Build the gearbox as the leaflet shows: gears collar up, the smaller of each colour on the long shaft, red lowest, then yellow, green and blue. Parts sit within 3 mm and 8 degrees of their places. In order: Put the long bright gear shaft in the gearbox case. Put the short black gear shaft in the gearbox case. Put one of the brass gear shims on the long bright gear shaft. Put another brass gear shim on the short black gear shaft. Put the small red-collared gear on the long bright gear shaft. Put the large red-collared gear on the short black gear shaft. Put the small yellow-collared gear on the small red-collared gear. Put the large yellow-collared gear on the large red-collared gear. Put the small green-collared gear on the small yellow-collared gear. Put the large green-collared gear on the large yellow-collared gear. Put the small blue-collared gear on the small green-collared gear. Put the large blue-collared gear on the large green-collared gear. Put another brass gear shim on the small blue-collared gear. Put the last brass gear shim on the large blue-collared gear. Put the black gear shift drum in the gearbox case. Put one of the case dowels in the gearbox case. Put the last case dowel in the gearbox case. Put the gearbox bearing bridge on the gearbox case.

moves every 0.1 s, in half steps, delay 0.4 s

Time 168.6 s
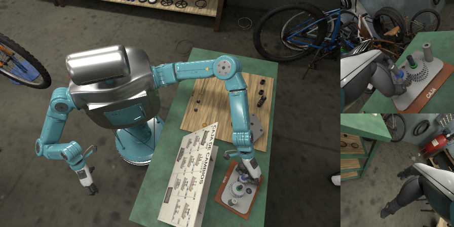C560 R388752302498600509526510404096t515488623i521606624m504606625e324739343 L566735299486598486431501572014t517474607i518434608m507455563e544651385

L500498500m500500503
L500484500
L500464500m500500501
L500442500
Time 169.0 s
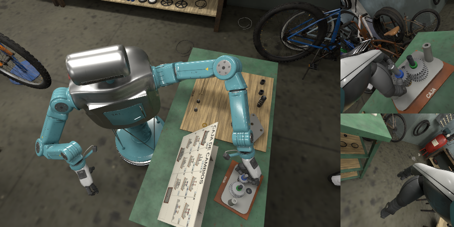C560 R388752302498600509526510404096t515488623i521606624m504606625e324739343 L566735299486598486431501572015t517475606i517432608m507456571e544651385

L503430506t500501500i500498500
L513432526500504500500
L523444551500506500500
L535474575500508500500
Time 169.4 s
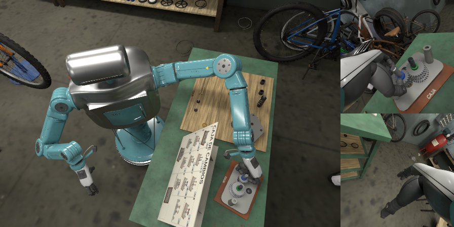C560 R388752302498600509526510404096t515488623i521606624m504606625e324739343 L566731299486598486431501572015t517475606i517432607m507456574e544650387

L542504588500510500500
L542526592502510502500e524558593
L536534591502510502500e513550585
L526536593502508500500e499526575
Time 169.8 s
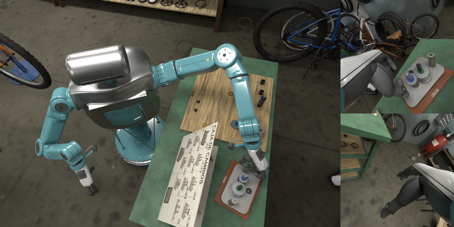C560 R388752302498600509526510404096t515488623i521606624m504606625e324739343 L569717304486598486432501574017t517475606i517430607m507456574e546649398

L521538596500508500500e486502571
L513536597500508500500
L507536598502508500500
L497536600502510502500
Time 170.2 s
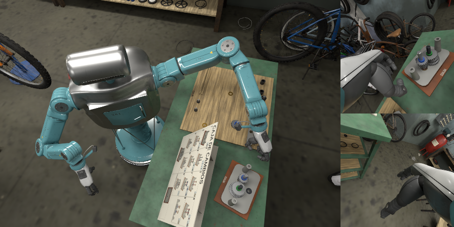C560 R388752302498600509526510404096t515488623i521606624m504606625e324739343 L578720323484598487438501578017t517476606i517430607m507456574e551660418

L491536601502510502500
L486536596502508502500
L483536588502508500500
L485534576502508500500
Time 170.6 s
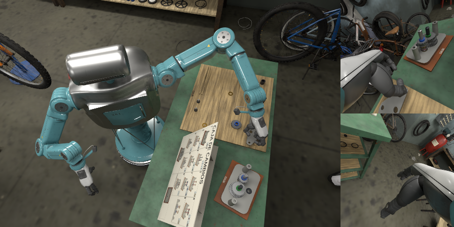C560 R388752302498600509526510404096t515488623i521606624m504606625e324739343 L581728344484598487443501582017t517476606i517430607m507456574e547658433

L488530561502506502500
L493526542502504502500
L495522527
L498514513500502500500
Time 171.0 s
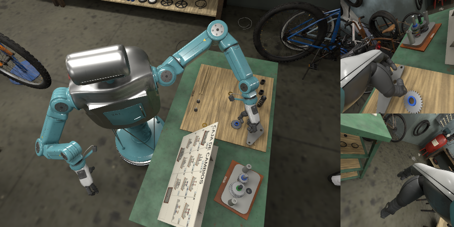C560 R388752303498600509526510404096t515488623i521606624m504606625e324739343 L578736364483598489448501585017t517476606i517430607m507456574e541659446

hold
hold
hold
hold
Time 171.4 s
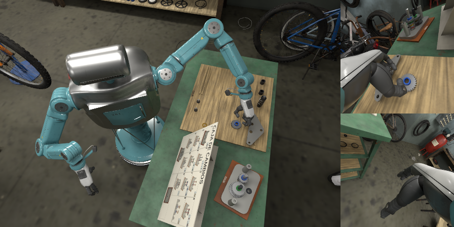C560 R388752302498600509526510404096t515488623i521606624m504606625e324739343 L576741374482598490451500587017t517476606i517430607m507456574e537662453

Le498518511
Le497532517
Le497538519
Le497538517
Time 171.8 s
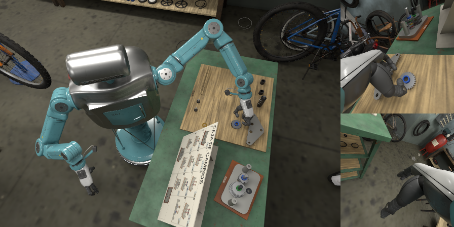C560 R388752302498600509526510404096t515488623i521606624m504606625e324739343 L576742374482598490451500587017t517476606i517430607m507456574e537663453

Le495538517
Le496542515
Le496530511
hold
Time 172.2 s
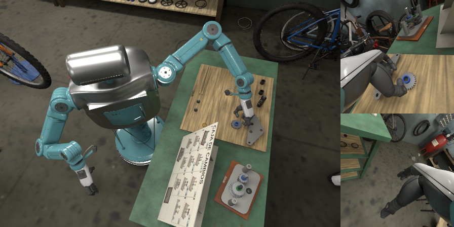C560 R388752302498600509526510404096t515488623i521606624m504606625e324739343 L576742374482598490451500587017t517476606i517430607m507456574e537668456

hold
hold
hold
L496516499
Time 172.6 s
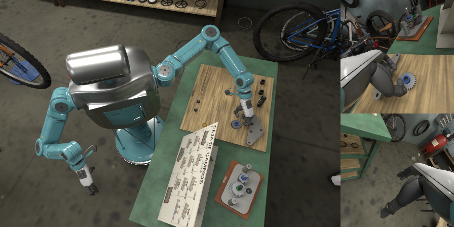C560 R388752303498600509526510404096t515488623i521606624m504606625e324739343 L576742375482598490451500587017t517476606i517430607m507456574e536676459

L491532497
L491540495
L493540497
L496534499
L500524500
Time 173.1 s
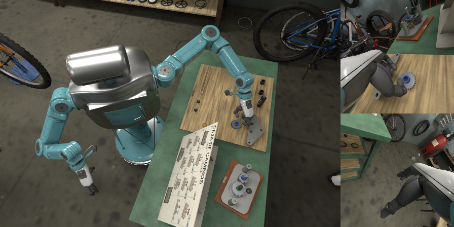C560 R388752302498600509526510404096t515488623i521606624m504606625e324739342 L576743374482598490451500587017t517476606i517430607m507456574e536676459

L500512500
L500504500
hold
Lt500498500i500502500
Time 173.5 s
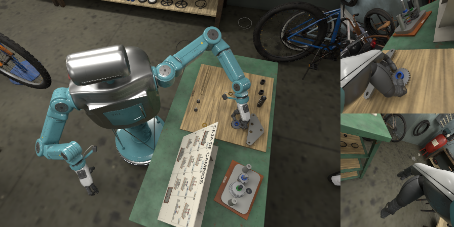C560 R388752302498600509526510404096t515488623i521606624m504606625e324739342 L574751374482598490451500587017t517476606i517430607m507456574e538677457

Lt500495500i500505500
hold
Lt501497500i501505500
Lt501498500i501505500
Lt500503500i500502500
Lt500496498i501505497m500500499
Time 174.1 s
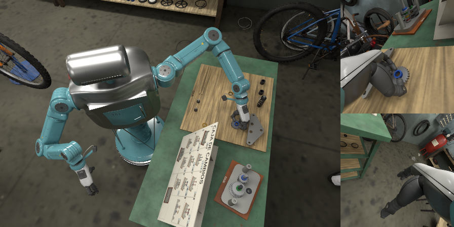C560 R388752302498600509526510404096t515488623i521606624m504606625e324739342 L574753374482598490451500587015t517474606i517432607m507456574e538678457

Lt501488495i502511494m500500497
Lt502482492i503515491
L500496500m500500497
L500492500t502481491i504518491m500500497
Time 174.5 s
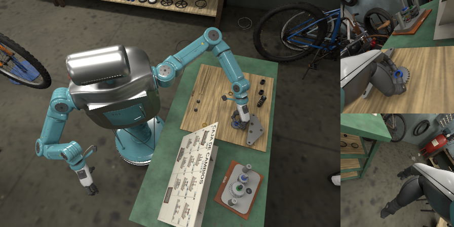C560 R388752302498600509526510404096t515488623i521606624m504606625e324739342 L574753374482598490451500587010t517472606i518437608m507456574e538678457

L500484500m500500497
L500480500i504518490m500500497
L500476500m500500497
L500476500
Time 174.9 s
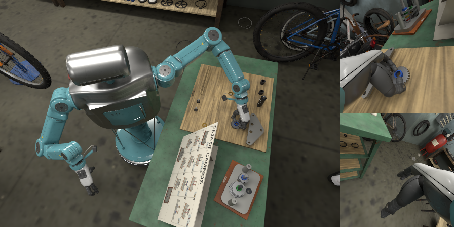C560 R388752302498600509526510404096t515488623i521606624m504606625e324739342 L574753374482598490451500587009t518470606i518437607m507456571e538678457

L500484500t501481489m500500497
L500494500
hold
Li504518489m500499498
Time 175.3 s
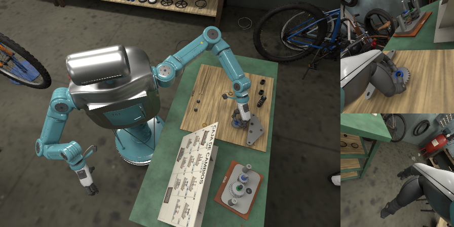C560 R388752302498600509526510404096t515488623i521606624m504606625e324739342 L574749374482598490451500587008t519470607i518438608m507456567e537677457

L500496498
L504482485e507502493
L506468466500498502500e514500485
L510460441e527498467
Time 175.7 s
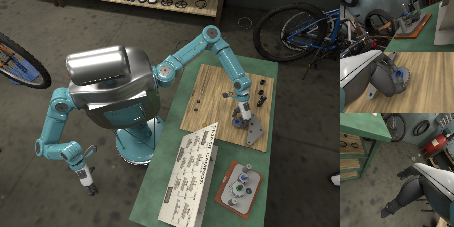C560 R388752302498600509526510404096t515488623i521606624m504606625e324739342 L574747374482598490451500587008t519470607i518438608m507456564e537676458

L513458421502496500500e537500453
L514460406
L516460402500496498500
L513464400500494500500
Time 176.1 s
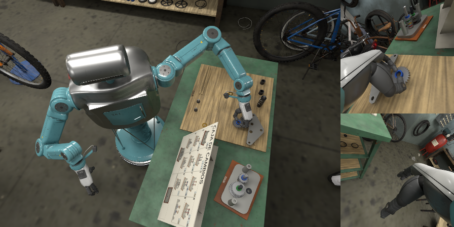C560 R388752303498600509526510404096t515488623i521606624m504606625e324739343 L575744371482598490451500587009t519470607i518438608m507455563e538676456

L509464397500494500500
L501464398498496498500
L495464399498496498500
L487462399500496498500
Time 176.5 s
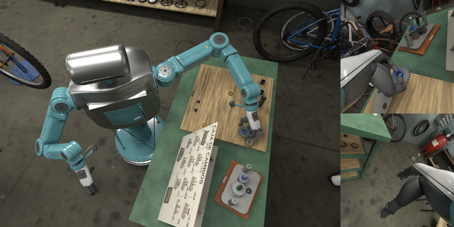C560 R388752303498600509526510404096t515488623i521606624m504606625e324739343 L578735352482598490449499586009t519470607i518438608m507455563e547678444

L481462400500496498500
L473462401500496498500t499482490
L467464404500494500500
L464466407e496502405
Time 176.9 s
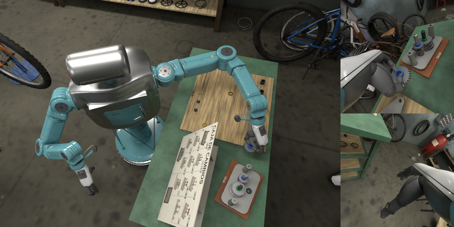C560 R388752303498600509526510404096t515488623i521606624m504606625e324739343 L579727330482598489446500584008t519469607i518438608m507455563e554683426

L462470411498496498500
L466474423
L473484436500498498500
L480494453500498500500
